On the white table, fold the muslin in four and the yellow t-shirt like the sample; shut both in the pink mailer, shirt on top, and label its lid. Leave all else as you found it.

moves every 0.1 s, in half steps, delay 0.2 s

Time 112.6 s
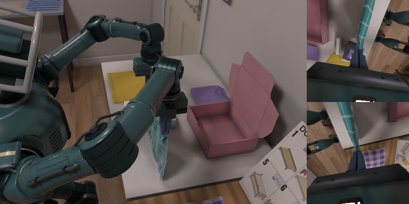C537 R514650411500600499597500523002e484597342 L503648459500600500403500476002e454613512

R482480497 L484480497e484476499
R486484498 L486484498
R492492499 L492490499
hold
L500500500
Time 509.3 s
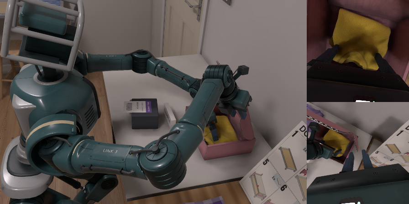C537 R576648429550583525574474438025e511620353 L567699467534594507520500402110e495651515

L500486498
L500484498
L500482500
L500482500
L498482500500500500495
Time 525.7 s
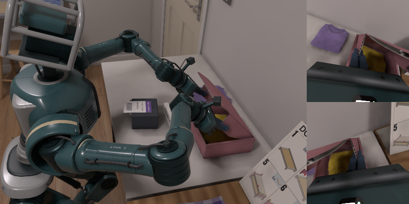C537 R573672440581557517516506402002e515625359 L561672490579557521530493405003e480642544

R496508497501500494500 L496508499501500494500
R496510499501502494500 L496508499501500492500
R498510500501502494500 L496508501501500494500
R498508500501500494500 L498506502501500494500
R498508498501500494500 L498504500501500494500
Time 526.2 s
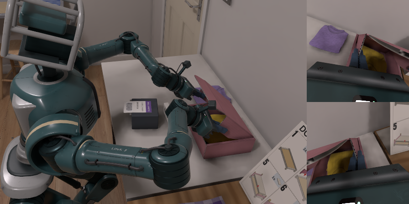C537 R572674440584551518516507402002e516627358 L560674490583552521529493404003e480644545

R498508498501500494500 L498506500501500494500
R498508498 L496506499501500494500
R498508500501502496500e501500504 L496506499501500496500
R498508500503502496500 L498504500501498496500
R498506500501500496500 L498504500501500496500
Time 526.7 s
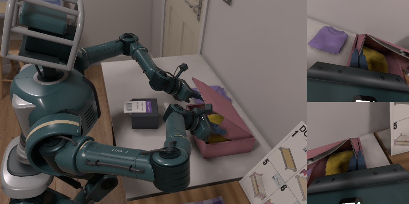C537 R571676439587546519518506402002e516630358 L559676490586547522528493404003e479646545

R498506498500500498500 L498504500e500494500
L500502502500500498500e500496498
L500500500e500500500
R500502500
hold
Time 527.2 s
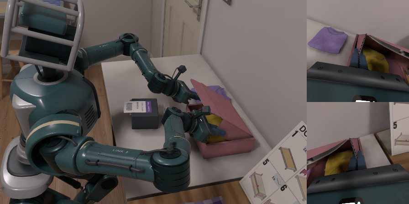C537 R571677439588543519518506402002e516630358 L559677490587544522528494404003e479647545

L500500500498498500510
L500500500498498500504
L500500500500500500505
L498500500
hold
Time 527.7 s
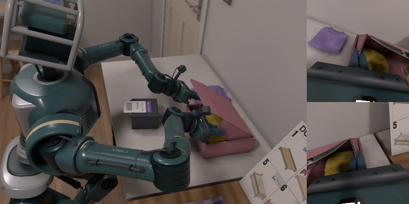C537 R571677439588543519518507402002e516630358 L559677490587544522528493404005e479647545

hold
L500500498500500500504
L498500498
L496498497
L494498497
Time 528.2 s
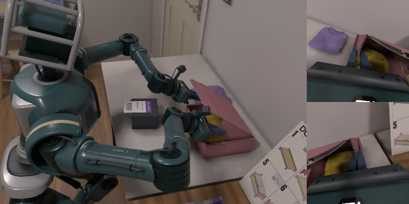C537 R571677439588543519518507402002e516630358 L558677490587544522528493404012e479647545

L492496497
L488494498
L484494497
L480494497
L481492495
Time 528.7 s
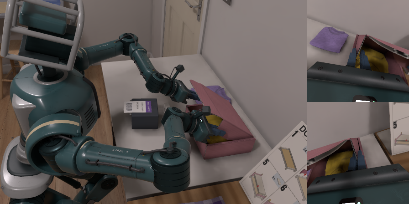C537 R571677439588544519518507402002e516630358 L556676490587544522528493404012e479647546

L479490494
L478490496
L480488499e497490504
L482488499500500500503e495486505
L484490499500500500503
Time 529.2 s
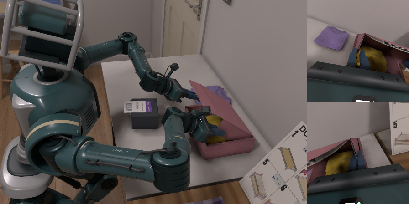C537 R571677439588544519518507402002e516630358 L551673489587544522528493404012e478646547

L488492500500502500500
L491486503499508496500
L493484507499514492500
L492484509500518490500
L492484511498520488500
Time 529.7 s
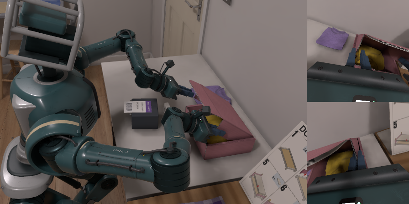C537 R571677439588544519518507402002e516630358 L547670489589542518524492403015e476644549

L491482515498520488500
L491480515500518490503
L491480515500518490500
L493480515498518488500
L495482515498518488500
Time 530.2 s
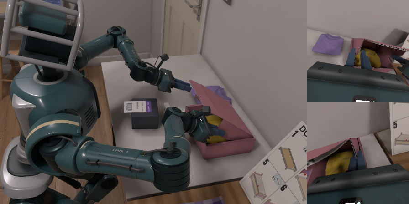C537 R571677439588544519518507402002e516630358 L544665493595532500504490401018e462645561

L496484512500520490500
L496486510502520490500
L499488508500520490500
L499488506502522488500e461500516
L499488506502522488500e461496514
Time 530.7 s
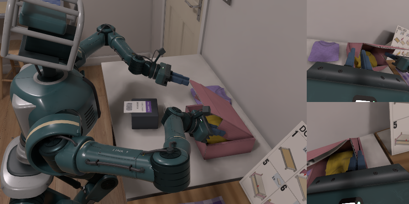C537 R571677439588544519518507402002e516630358 L543661495596524485487490401018e452646567

L499486506502522488500
L501488506502522490500
L501490504502522490500
L499490504502522488500
L499490504502522488500
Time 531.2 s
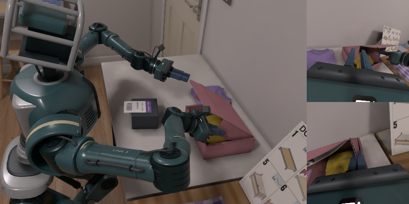C537 R571677439588544519518507402002e516630358 L543657497593514466466494406018e442646570

L501490504502522488500
L502490502502522488500
L500492502502522488500
L500492502504522488500
L500494502504518490500
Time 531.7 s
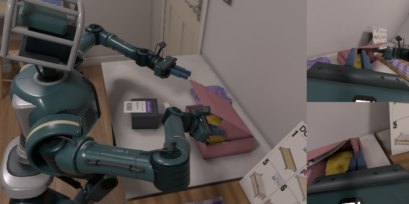C537 R571677439588544519518507402002e516630358 L543655497585506447447500415018e437648572

L500498502501510494500
hold
hold
L502498498501510496500
L502496498503520492500
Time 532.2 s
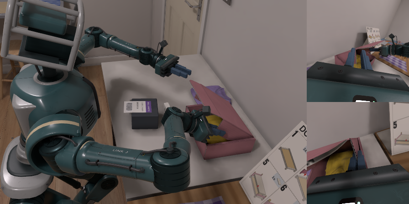C537 R571677439588544519518507402002e516630358 L543654498579502439439505421018e436652572

L504498501509520485500
L502498498512516480500
L500500498512516478500
L500500498512514478500
L502500498512514478500
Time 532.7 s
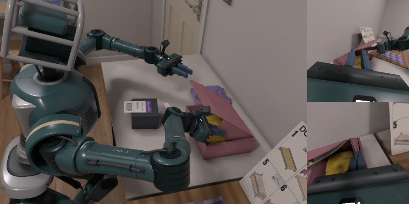C537 R571677439588544519518507402002e516630358 L543654497567497426428520433018e439656571

L503498496514514478500
L503498496514514478500
L501500494512514478500
L503500494512514478500
L503500494514514478500
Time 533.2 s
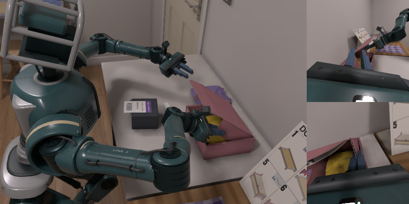C537 R571677439588544519518507402002e516630358 L543654497557494418426540446018e442659569

L503500494514514478500
L501500492512514478500
L503500492512514478500
L504500490512514480500
L504498490514514478500
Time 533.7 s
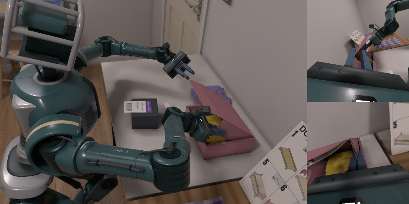C537 R571677439588544519518507402002e516630358 L544654495543493410432563463018e449662566

L504498490514514478500
L504500490514514478500
L502500488512514478500
L504500488512514478500
L504500488512512480500
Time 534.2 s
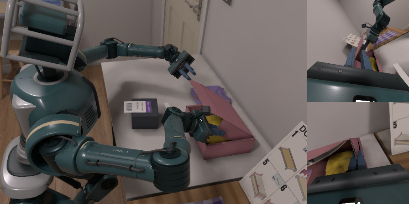C537 R571677439588544519518507402002e516630358 L545653492529497404443579480018e456662562

L503500494508508487500
L500500498
hold
hold
hold
Le499484504
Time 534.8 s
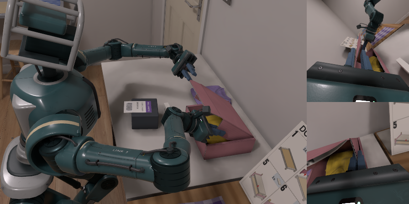C537 R571677439588544519518507402002e516630358 L545653491523500403450586488018e460662560

Le501462508
Le501456508
Le501458506
L500500498e501460504
Le502460502
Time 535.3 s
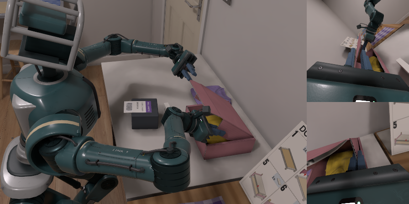C537 R571677439588544519518507402002e516630358 L545653491523500403450586488018e460654562

Le504460501
Re500500500 Le504458499
L500502500e507456495
Le505458495
Le510458491
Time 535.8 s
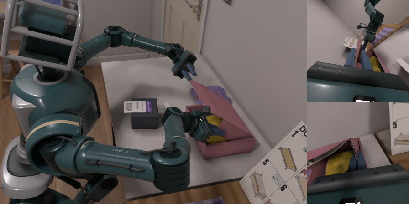C537 R571677439588544519518507402002e516630358 L545653491523499403450585487018e461645562

L500500498e510458489
L502500498502500500500e510460488
Le503474492
hold
L500502500
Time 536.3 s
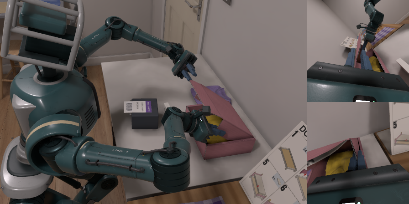C537 R571677439588544519518507402002e516630358 L545653491523500403450586488018e463633559

L500502500
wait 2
L498500500
L496502497
L497502495
L497502495
L497500495
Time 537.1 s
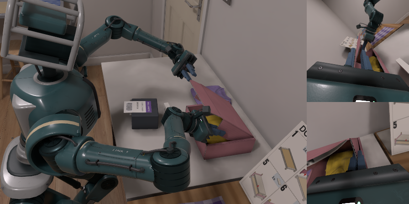C537 R571677439588544519518507402002e516630358 L545654490523500403449585488018e462633559

L497500493500500502500
L499500492
L502502490500500500497
L502502488
L502500488
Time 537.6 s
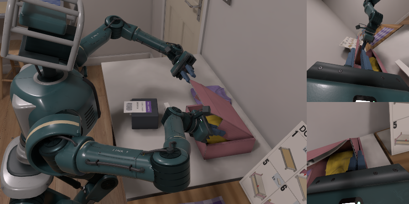C537 R571677439588544519518507402002e516630358 L544654489523500403449585488018e462633560

L502500488
L504500487
L504500487
L504500488500500500497
L502500490
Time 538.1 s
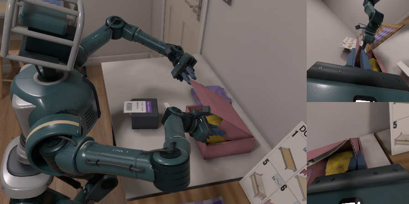C537 R571677439588544519518507402002e516630358 L545654485523500403449585488015e464633559

L501500492
hold
hold
L502500500500500500488
hold
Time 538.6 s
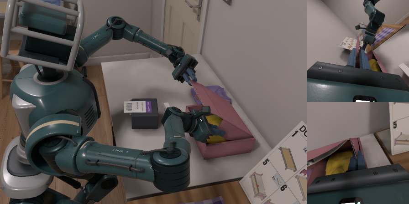C537 R571677439588544519518507402002e516630358 L545654483523500403449585488012e464633558

hold
hold
hold
hold
hold
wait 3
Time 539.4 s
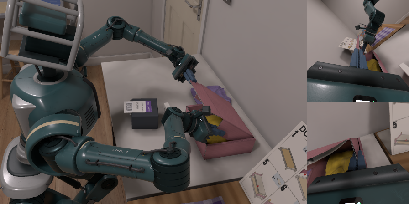C537 R571677439588544519518507402002e516630358 L545654483523500403449585488002e465633558

hold
hold
R500502500500500500510
R500500500500500500504
R500500500500502500504
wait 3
R500500500500500500504
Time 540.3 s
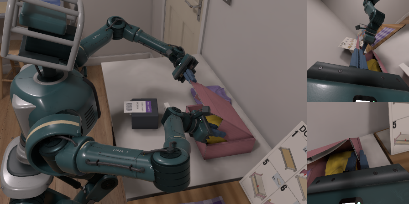C537 R571677439588544518517506402012e516630358 L545654483523500403449585488002e464633558

R498498500
hold
R494498499
R492496499
R488494498
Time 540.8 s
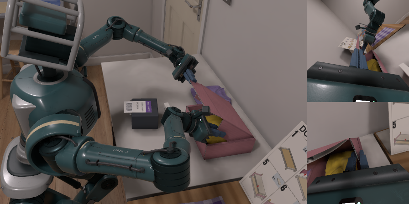C537 R570677439588544518517506402012e516630358 L545654483523500403449585488002e465633558

R485494495 L500502498
R481494495
R481492495
R479490494
R479490492
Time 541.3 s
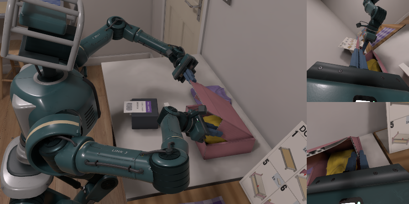C537 R567675438588544518517506402012e516630357 L545654483523500403449585488002e464633558

R479490492
R481488493500500500503
R485488493500500500503e493484491
R489490492500500502500
R491492490497496506500
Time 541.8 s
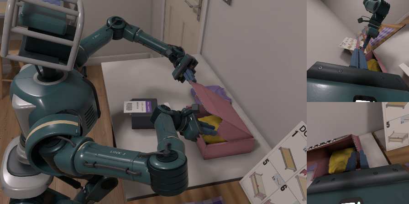C537 R561673436588543518517506402015e514628354 L545654483523500403449585488002e465633558

R494490487494494509496
R495488481494492509500
R496488475494492509500
R497488471494492511500
R499486471494492511500
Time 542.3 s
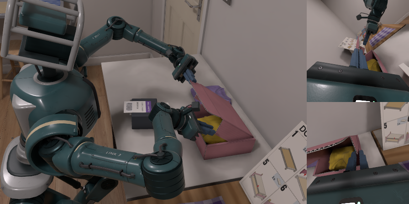C537 R559669432585549521522504402011e510625347 L545654483523500403449585488002e465633558

R500486474494492511500
R502486476494492511500
R503486482492492509503
R502484488494494509497
R501484494494496509496
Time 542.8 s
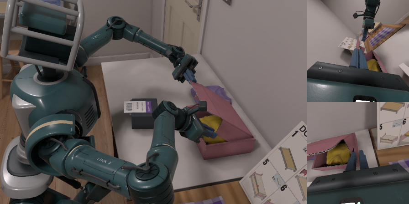C537 R558666426578558524528502404011e504623340 L545654483523500403449585488002e465633558

R502480498496496510500
R502478502496496510500e493480503
R502476502496496510500e495478507
R504474503496496510500
R504472503496498510500
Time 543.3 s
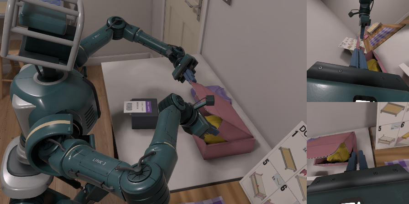C537 R558660424571566525533500406008e501619339 L545654483523500403449585488002e465633558

R504472503497498508500
R505472505497496508497
R507474505496496510500
R507476505496498510500
R505480505497498508497
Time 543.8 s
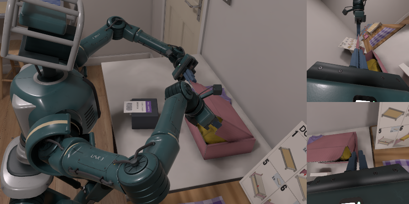C537 R559654425565571525536500407004e501616340 L545654483523500403449585488002e465633558

R505484505497496508500
R507488505496496510500
R507492507496496510500 L500502500
R506498511497498508500 L498504502498498500500
R508502512497498506500 L498506500498498498500
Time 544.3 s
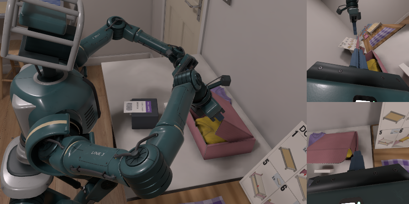C537 R561648426558577524539500408000e502613343 L545654483523500403449585488002e465633558

R509502518497496506500 L498506500
R510502522497496506500 L498506500500500498500
R512502526497496506500 L498506502500500498500
R513502529497498506500e513490533 L498506502500500498500
R513502533497498506500e512490537 L496508499501500496500
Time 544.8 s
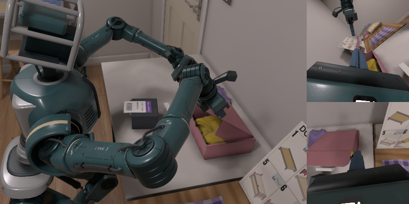C537 R563648431552582524542500409000e506612351 L545655483523500403451587488002e464634559

R514504537497496506500e514494539 L496508499501500496500
R514506537497496506500 L496508499501500496500
R516504537499496504500 L496508499501500496500
R514504537497496504500 L496508501501500496500
R514504537497496506500 L496508499501500496500
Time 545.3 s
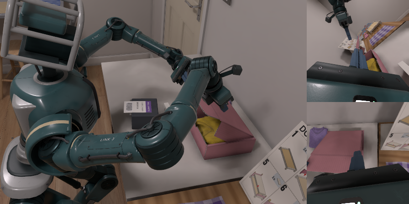C537 R567649439547585523544500410000e509610359 L544656482523500403454588489002e463635559

R516504537497498506500 L496508499
R516506535497498506500 L496508499501500496500
R515506531497496506500 L498506500
R514506527497496504500 L498506502501500496500
R514508525499498504500 L498506500
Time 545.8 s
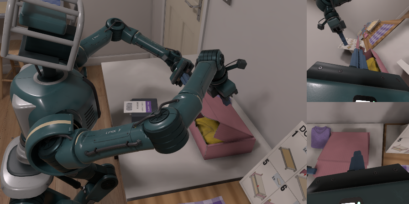C537 R571650449542588522547500412000e513611371 L542658482523500403458590490002e463636560

R514510525500498502500 L498506500498498498500
R514514525498498502500 L498506500498498498500
R514518525 L498506502500500498500
R514520523500498502500 L498504502
R516522523
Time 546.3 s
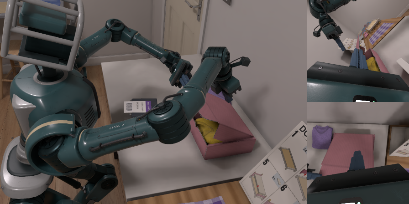C537 R575653456538590521549500413000e516614382 L542660482523500403461592490002e462637560

R514526523500498502500 L498502500
R515526521
R513526518498498502500
R513524518
R513524516 L500500500
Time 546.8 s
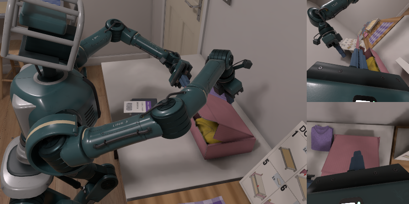C537 R579660462536591522551500414000e517618390 L541660482523500403461592491002e462637560

R516522515500498502500
R514522513
R512522514500500500500
R512520512
R512520512
